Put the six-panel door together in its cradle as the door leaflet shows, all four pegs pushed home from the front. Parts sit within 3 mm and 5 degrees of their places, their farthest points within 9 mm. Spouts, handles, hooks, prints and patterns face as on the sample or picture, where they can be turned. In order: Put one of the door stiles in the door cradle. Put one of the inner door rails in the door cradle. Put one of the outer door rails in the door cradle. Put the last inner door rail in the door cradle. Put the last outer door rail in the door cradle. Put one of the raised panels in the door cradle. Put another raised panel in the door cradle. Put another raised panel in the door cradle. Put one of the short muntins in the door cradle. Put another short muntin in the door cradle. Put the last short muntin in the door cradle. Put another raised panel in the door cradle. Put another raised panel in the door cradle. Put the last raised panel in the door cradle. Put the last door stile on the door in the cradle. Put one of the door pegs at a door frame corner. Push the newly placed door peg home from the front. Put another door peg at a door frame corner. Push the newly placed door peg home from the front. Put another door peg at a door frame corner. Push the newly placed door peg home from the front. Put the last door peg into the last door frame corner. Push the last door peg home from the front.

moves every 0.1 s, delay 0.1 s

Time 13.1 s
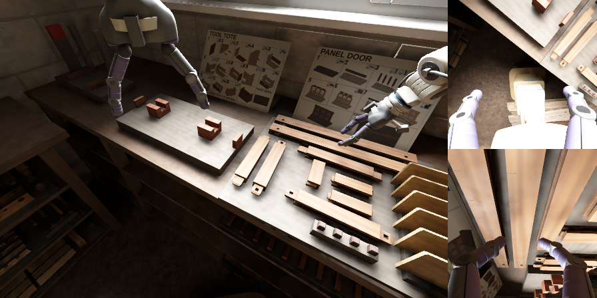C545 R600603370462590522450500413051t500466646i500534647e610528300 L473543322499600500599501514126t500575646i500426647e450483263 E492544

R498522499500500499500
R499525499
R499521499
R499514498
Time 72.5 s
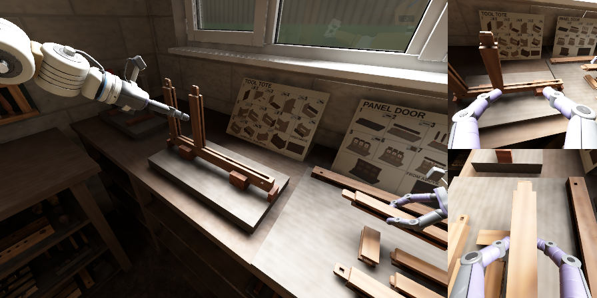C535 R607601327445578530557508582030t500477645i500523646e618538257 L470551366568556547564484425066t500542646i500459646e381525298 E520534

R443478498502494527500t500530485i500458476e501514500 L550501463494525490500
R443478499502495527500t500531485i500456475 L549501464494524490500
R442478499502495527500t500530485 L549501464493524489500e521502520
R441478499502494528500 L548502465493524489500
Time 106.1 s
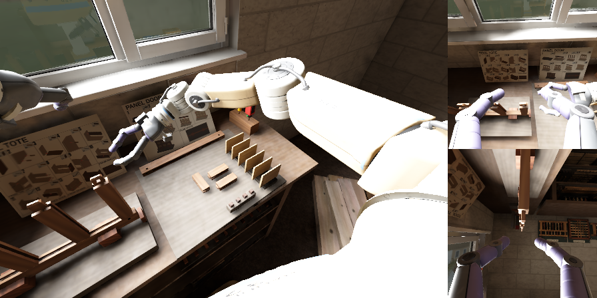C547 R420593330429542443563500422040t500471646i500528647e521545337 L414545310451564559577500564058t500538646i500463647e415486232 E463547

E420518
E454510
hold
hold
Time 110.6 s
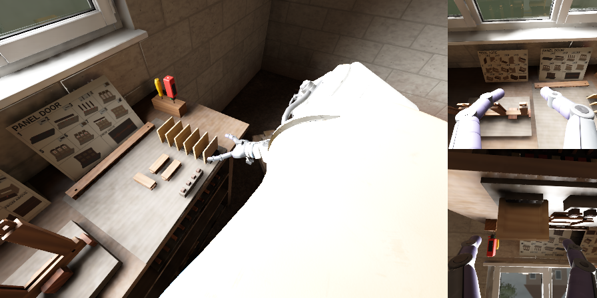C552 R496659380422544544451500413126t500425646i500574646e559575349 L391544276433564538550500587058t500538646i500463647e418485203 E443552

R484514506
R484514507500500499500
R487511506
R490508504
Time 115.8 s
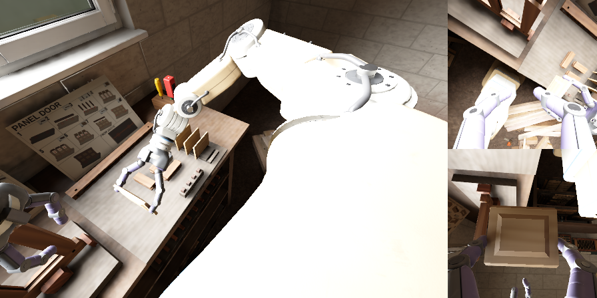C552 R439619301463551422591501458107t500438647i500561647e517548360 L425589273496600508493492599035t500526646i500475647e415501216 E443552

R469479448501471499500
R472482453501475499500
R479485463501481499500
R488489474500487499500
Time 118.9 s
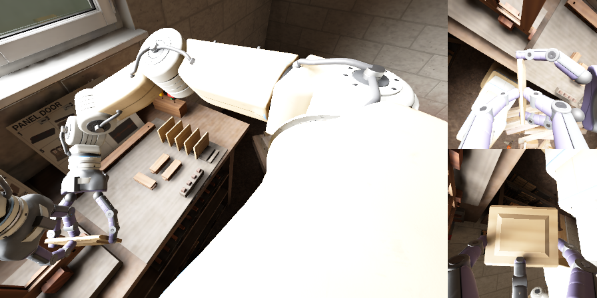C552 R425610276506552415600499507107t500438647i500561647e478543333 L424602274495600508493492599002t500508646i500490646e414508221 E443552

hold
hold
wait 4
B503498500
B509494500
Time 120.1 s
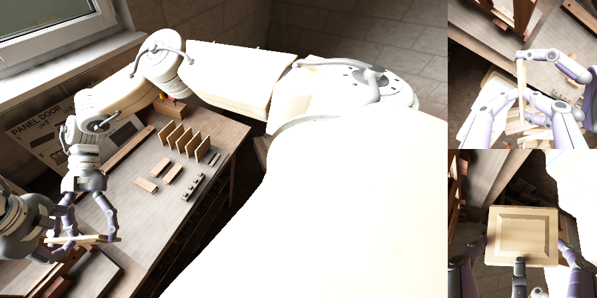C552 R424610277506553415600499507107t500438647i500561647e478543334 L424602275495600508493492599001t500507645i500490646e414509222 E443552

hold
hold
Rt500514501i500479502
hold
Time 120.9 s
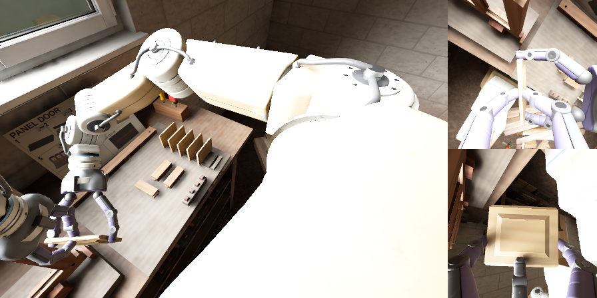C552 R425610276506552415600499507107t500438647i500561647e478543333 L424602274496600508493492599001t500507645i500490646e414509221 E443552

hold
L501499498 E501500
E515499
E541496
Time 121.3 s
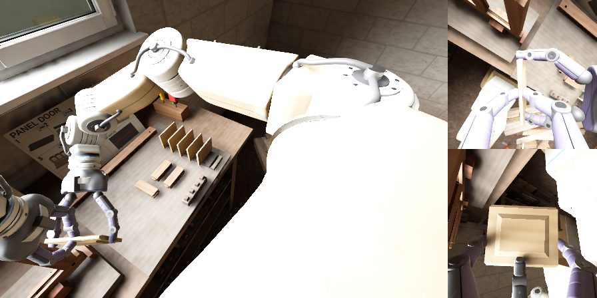C552 R425610276506553415600499507107t500438647i500561647e478543334 L424602274495600508493492599001t500507645i500489646e414509221 E443552

E574493
E605489
E628487
R501498498 E636486
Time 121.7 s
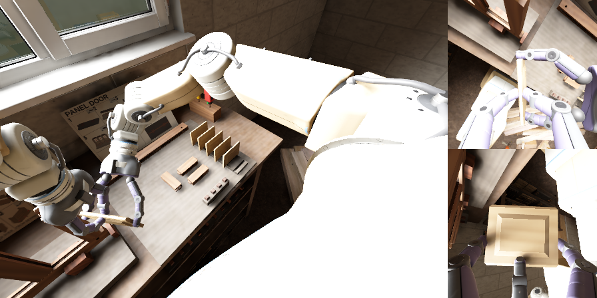C550 R439610294484552416598499480107t500438647i500561647e506543335 L438602292498600509519492598001t500507645i500489646e414509243 E458550

E631487
E613489
E583492
E548495
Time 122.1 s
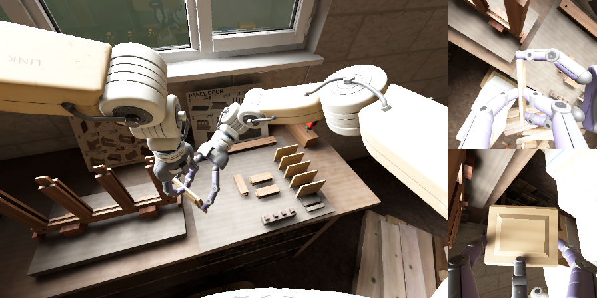C547 R482611316442552438572499431107t500438647i500561647e561544316 L481603316503600509569492572001t500507645i500489646e434510287 E490547

hold
hold
hold
hold
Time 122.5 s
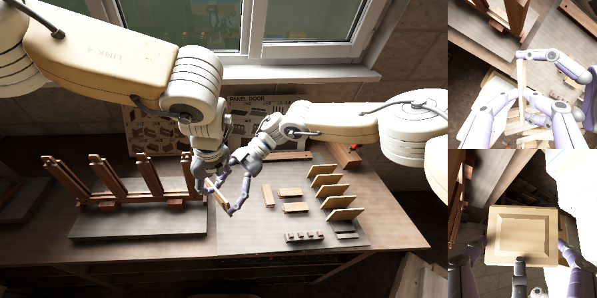C546 R497612318432552449560499420107t500438647i500561647e574545304 L495604317504600508580492560001t500507645i500489646e444510297 E500546

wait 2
Rt500508501i500488502
Rt500502500i500497500
Rt500498500i500502500
Rt500496500i500503500
Rt500493500i500506500
Rt500490500i500510500
hold
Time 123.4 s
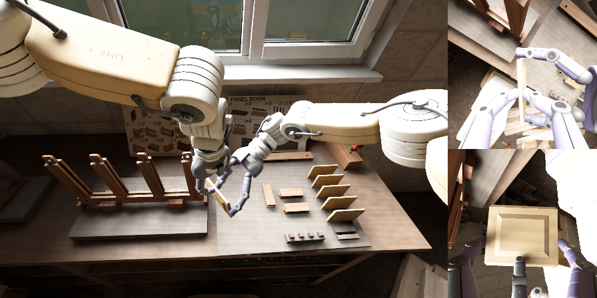C546 R497612318432552449560499420119t500431647i500567647e574545304 L495604317504600508580492560001t500507645i500489646e445510297 E500546

hold
Ri500501500
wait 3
R501498499
R505495502
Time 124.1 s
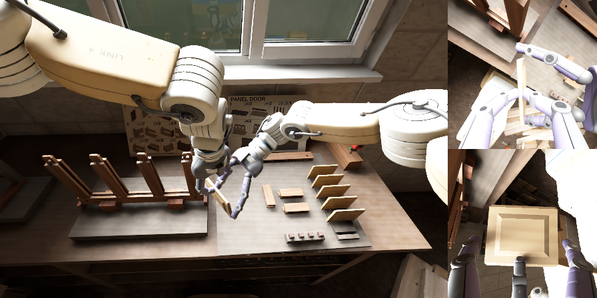C546 R497611318432552449560499420126t500425647i500574647e574545304 L495604317504600508580492560001t500507645i500489646e445510297 E500546

R510490506
R518486511500501500500
R527487512500504500500 L498497499500499500500
R535497507500511501500 L495494501500496500500t500471481i500544467
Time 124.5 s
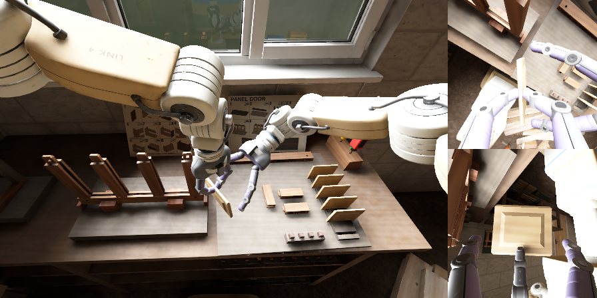C546 R503607322431553450558499419126t500425647i500574647e576543304 L495604317504600508580492560001t500507645i500489646e445510297 E500546

R541509499501518501500 L489489503500492500500
R549517494501525501500 L479482506499486501500
R554521492501529502500 L471475509498480501500
R555522493501530502500 L463470512498474502500
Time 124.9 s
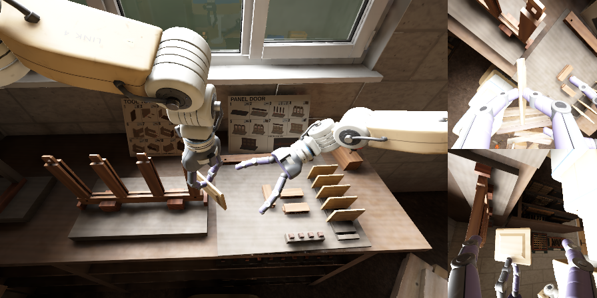C546 R522613323419552474531501405126t500425647i500574647e601543297 L488598320502600508569493572001t500507645i500490646e440508297 E500546

R555524493501530502500 L456466515498470502500e477482492
R554524493501530502500 L453464516498469502500e480478488
R553524492501531502500 L454465516498470502500e487477486
R554524493501531502500 L458466516498471502500e493481487
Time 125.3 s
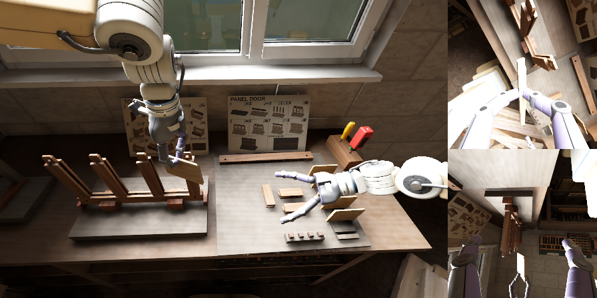C546 R546623322414549514486503401126t500425647i500574647e627551275 L470584327497600504532497595001t500507645i500490646e429500293 E500546

R555524493501531502500 L463469519498474501500e501489493
R553524493501531502500 L473480528498482501500e517501501
R552524494501531501500 L482491536499490501500
R554525494501532501500 L491502535500495501500
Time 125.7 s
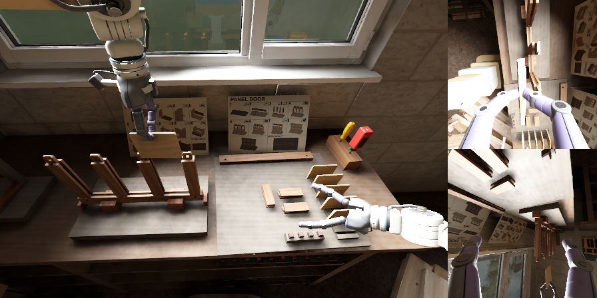C546 R570635321429547552442503418126t500425647i500574647e637555256 L456573339495600500498500600001t500507645i500490646e428495291 E500546

R553524494502531502500 L497508526
R550524493502530502500 L499511512
R548523494502531502500e491526497 L498510502
R547522495502531502500 L498505498
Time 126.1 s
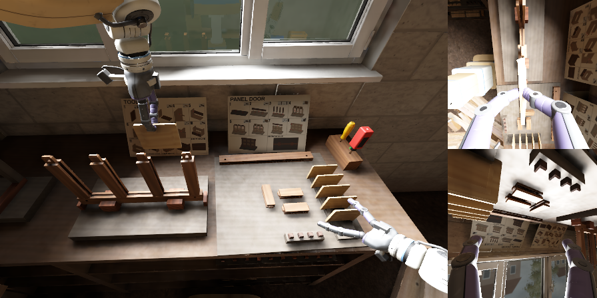C546 R595646319459545579412502453126t500425647i500574647e637562247 L454577348495600499496501600001t500507645i500490646e439502294 E500546

R544523495502528501500 L498501498
R535522496501523501500
R524521498501517501500
R510518500501509500500
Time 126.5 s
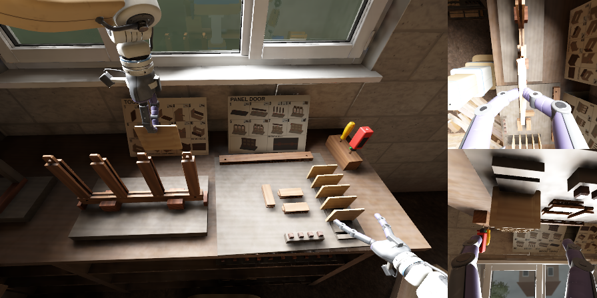C546 R615656318490543590401500489126t500425647i500574647e633573246 L454578348495600500496500600001t500507645i500490646e438503295 E500546

R500513500
R497506500
hold
hold
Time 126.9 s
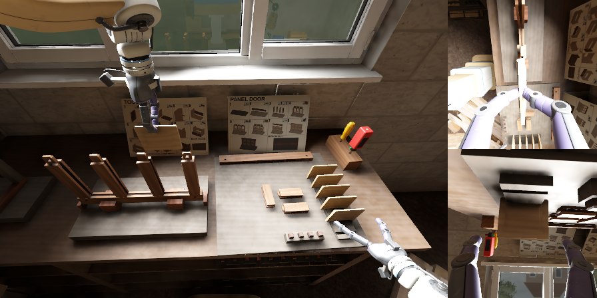C546 R616661318495542591400501494126t500425647i500574647e629579245 L454578348495600500496500600001t500507645i500490646e438503295 E500546

hold
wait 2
R498498500 L498500497
hold
hold
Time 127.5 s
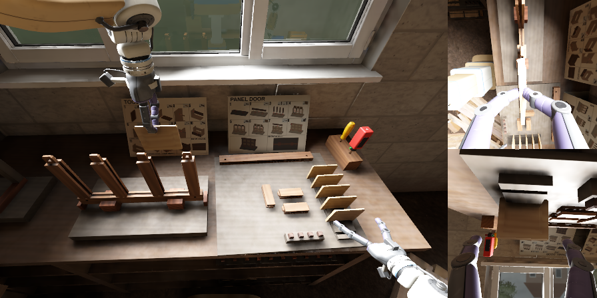C546 R616661318495542591400501494126t500425647i500574647e629579245 L454578348495600500496500600001t500507645i500490646e438503295 E500546

L498499498
hold
R497497499 L499500497500501500500
R493495498501498501500 L502501494501505500500
R486492497503494502500 L506502489502510500500
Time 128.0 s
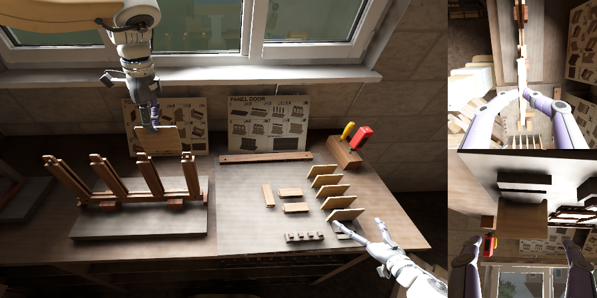C546 R615660318494542591400500494126t500425647i500574647e629579245 L455579348494600500498500600001t500507645i500490646e438503295 E500546

R474486495506489503500 L513505482502517499500
R463481493508484504500 L519507477503525499500
R455478491510481505500 L524509473504530499500
R450476491511479505500 L527510471504533499500
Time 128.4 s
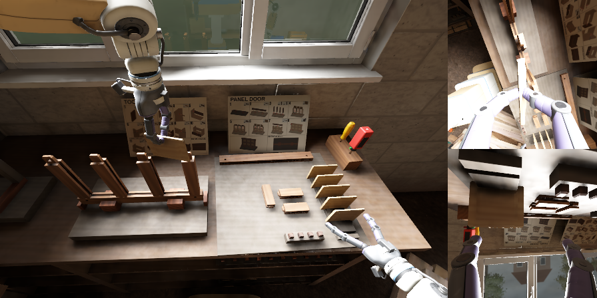C546 R603654316475533591403497475126t500425647i500574647e629579245 L462582341496600506528496596001t500507645i500490646e432499293 E500546

R447474491511477506500 L528511470504534499500
R446473491512476506500 L528511469504535499500
R447474492512477506500e495505505 L526511470504534499500
R446474492512477506500e494505509 L527511470504535498500
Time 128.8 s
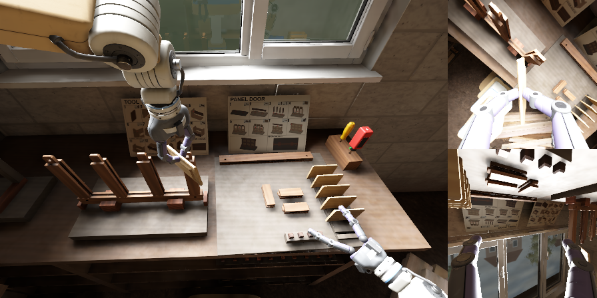C546 R579643312444515582417496444126t500425647i500574647e628580247 L475587328501599513571490569001t500507645i500490646e429497292 E500546

R446474491512477506500 L528511470504535498500
R446474492511477506500 L529512471504534499500e514500499
R446474493511477506500 L532513473504534499500e521502500
R446474493511477506500 L535514475504533499500
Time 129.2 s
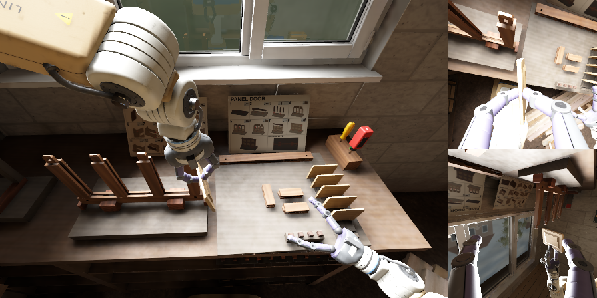C546 R558633309422498563437500422126t500425647i500574647e625582252 L487592317509598516595486529001t500507645i500490646e433496292 E500546

R446474493512476506500 L535514478504530499500
R447475493511477505500 L531512481504525499500
R453478495509482504500 L521507487503517499500i500544466
R460482497506487503500 L512504492502510499500
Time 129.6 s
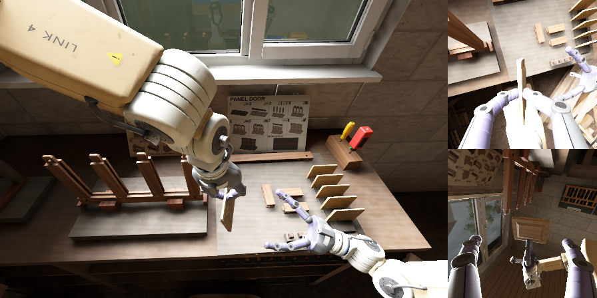C546 R535622306407482532466510407126t500425647i500574647e618584263 L502599308517597516598486484001t500507645i500490646e444499292 E500546

R472489499503493501500 L504501496
R483494500
R492497500
hold
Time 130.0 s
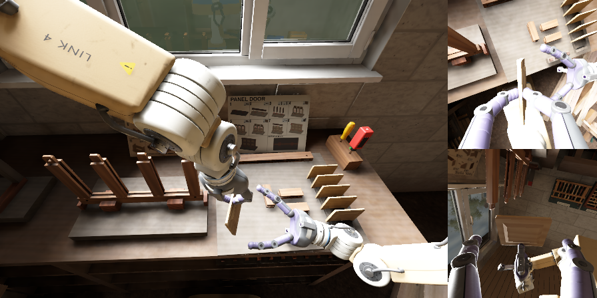C546 R522617305404478519477515404126t500425647i500574647e613584269 L506600306519597516596485475001t500507645i500490646e447500291 E500546

hold
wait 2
L498498499
R500499498 L498498500
hold
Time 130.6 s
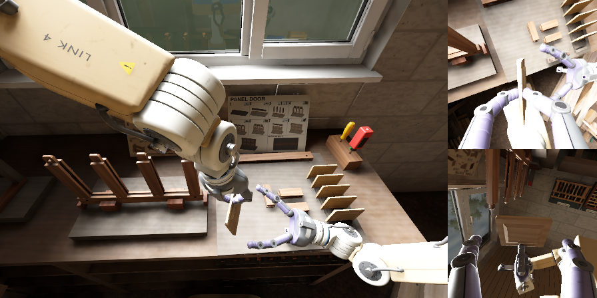C546 R522617305404478519477515404126t500425647i500574647e613584270 L505600306519597516596485475001t500507645i500490646e446500292 E500546

hold
hold
R492497500
R485496502e490502509
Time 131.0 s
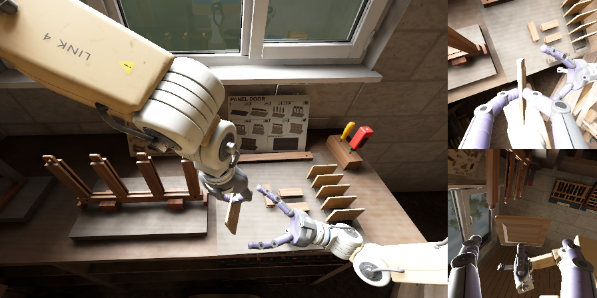C546 R522618305404478519477515404126t500425647i500574647e613584270 L505600307519597516596485475001t500507645i500490646e446500292 E500546

R477494503500499501500
R472492504
R476493504
R483495502
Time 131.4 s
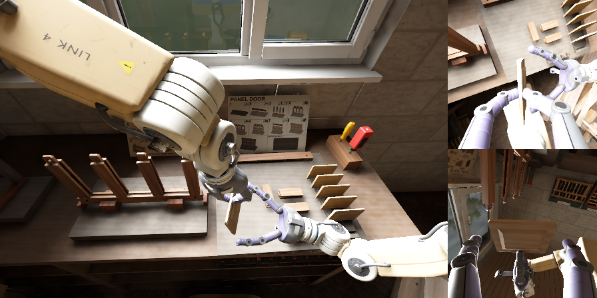C546 R514616307404477519478515404126t500425647i500574647e608585274 L505600307519597516596485475001t500507645i500490646e446500292 E500546

R492497500
R497498499
hold
hold
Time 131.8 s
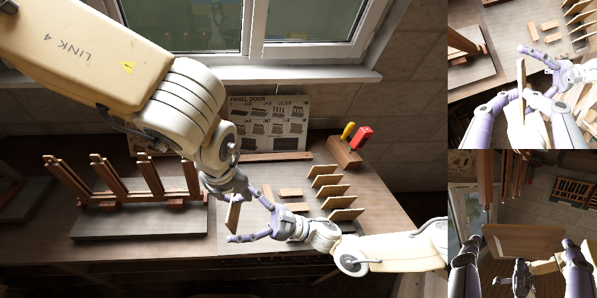C546 R510615308404477519478515404126t500425647i500574647e606585275 L505600307519597516596485475001t500507645i500490646e447500292 E500546

Rt500506500i500494500
Rt500512500i500488500
Rt500511499
Rt500504501i500497501
Rt500512502i500479503
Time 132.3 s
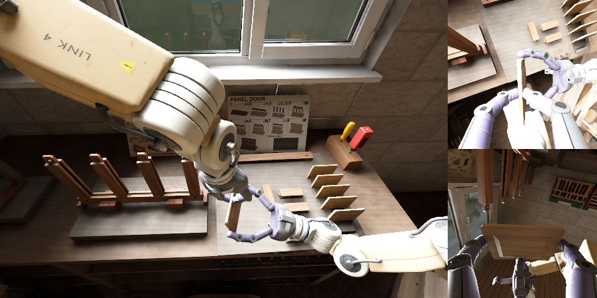C546 R510615308404477519478515404110t500436646i500563647e606585275 L505600307519597516596485475001t500507645i500490646e447500292 E500546

Rt500527502i500457500
Rt500538499i500442493
hold
Rt500538498i500443491
Rt500536498i500445492
Rt500533499i500448494
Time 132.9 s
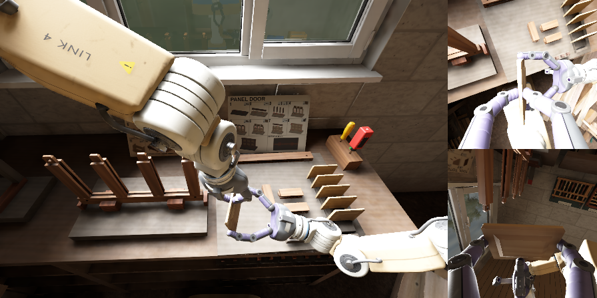C546 R510615308404477519478515404105t500439648i500561648e606585275 L505600307519597516596485475001t500507645i500490646e447500292 E500546

Rt500529500i500454496
Rt500525501i500460499
Rt500522501i500465499
Rt500519501i500469500
Rt500518502i500472501
Rt500516502i500474501
Rt500515501i500476501
Ri500477501
hold
Rt500514502i500478502
Rt500513502i500479502 Lt500478487i500536476
Lt500492496i500514494
Lt500501500i500499500
Lt500503500i500497500
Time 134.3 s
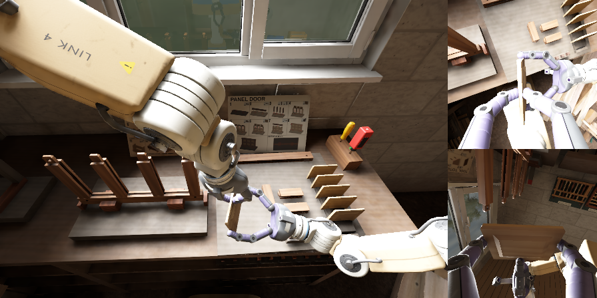C546 R510615308404477519478515404107t500438647i500561648e606585275 L505600307519597516596485475002t500508645i500489646e447500292 E500546

Rt500514502i500478502 Lt500504500i500495500
Lt500517500i500485500
hold
Lt500511500i500491500
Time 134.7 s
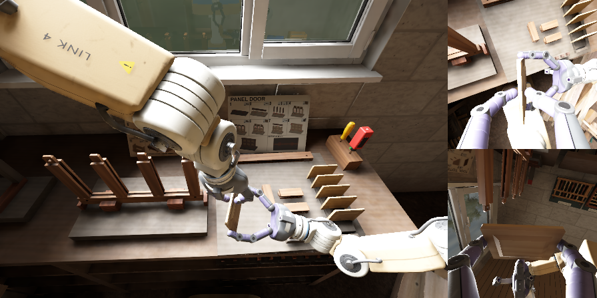C546 R510615308404477519478515404107t500438647i500561648e606585275 L505600307519597516596485475015t500515646i500483646e446500292 E500546

hold
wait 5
L499498498
L498494498
L497488497
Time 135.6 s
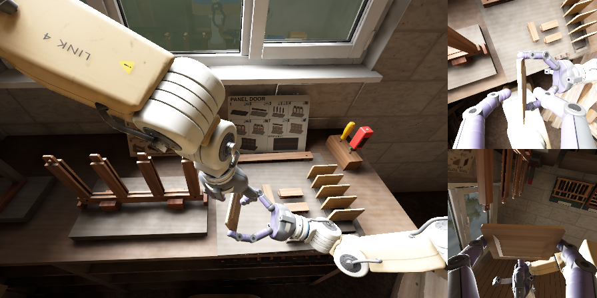C546 R510615308404477519478515404107t500438647i500561648e606585275 L505600307519597516596485475035t500526646i500474647e446500292 E500546

L495479495
L494473494
L494477495
L496484496
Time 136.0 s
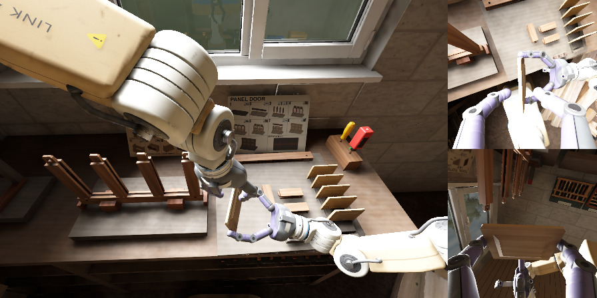C546 R510615307404477519478515404107t500438647i500561648e606585275 L504592305519597517596485475035t500526646i500474647e443495289 E500546

L497491497
hold
L499499499
hold
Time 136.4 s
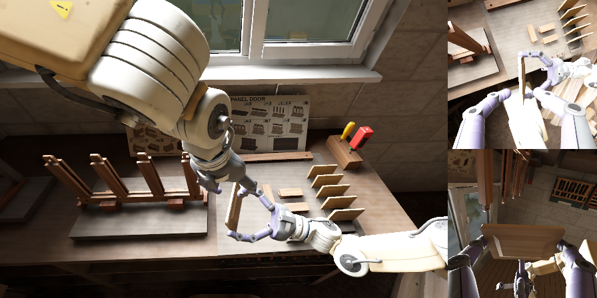C546 R510615308404477519478515404107t500438647i500561648e606585275 L503588305519597516596485475035t500526646i500474647e441493287 E500546

hold
hold
R499497501499497500500 L496493500499497498500
R500496503498494500500 L494489502497493497500
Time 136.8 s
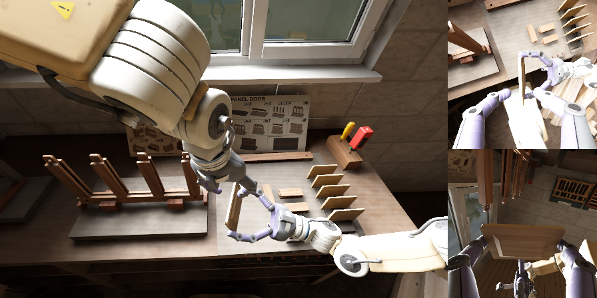C546 R510615308404477518478514403107t500438647i500561648e606585275 L503588305519597516596485476035t500526646i500474647e441493287 E500546

R500496503498493500500 L496496503496493497500
R500496503498493500500 L499505504497494498500
L499505502
L499501499500499499500
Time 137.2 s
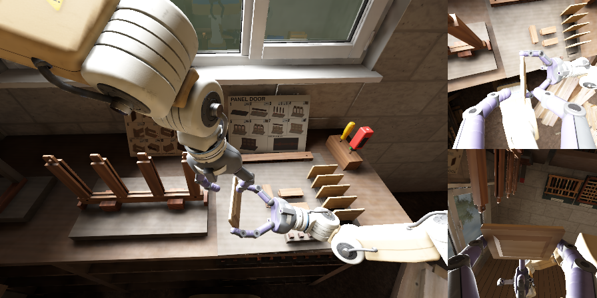C546 R510614309403478509488511401107t500438647i500561648e605584277 L502587306521597513597481486035t500526646i500474647e438494289 E500546

hold
hold
R499498499 L499499499
hold
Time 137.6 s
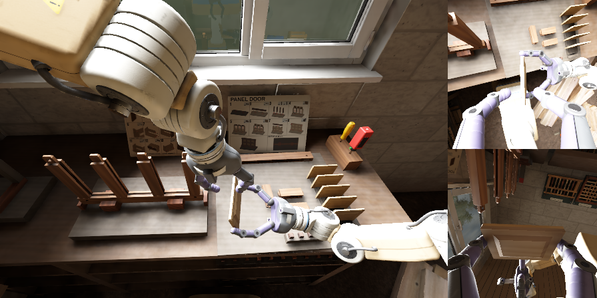C546 R510614309403478509488511401107t500438647i500561648e605584277 L502587306522597514597480486035t500526646i500474647e438494289 E500546

L500502499t500495500i500505500
L501506499
L503514501500501499500i500505500e506508505
L505523502t500495500i500505500
